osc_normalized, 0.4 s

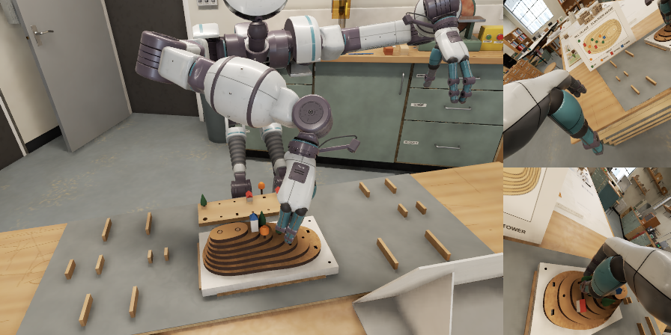R 939 -70 883, -7 -16 -98, 87 -49 2, 3, tips 22 41 154, 24 74 156, 9 55 81. L 605 474 1041, 0 0 -100, -100 0 0, 119, tips 21 14 152, 30 -130 154, 6 -130 154. Base. Camera 1500 -213 1393, -85 10 -51, 15 99 -6

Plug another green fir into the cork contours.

[-0.012, 0.009, -0.028, -0.029, -0.053, 0.000, 0.99, 0.000, 0.000, 0.000, 0.000, 0.000, 0.000, 0.000, -0.005, 0.007, 0.000, 0.000, 0.000, 0.000, 0.000, 0.000, -1.00, 0.000, 0.000, 0.000, 0.000, 0.000, 0.000, 0.000, 0.000, 0.000, 0.000, 0.000, 0.000]
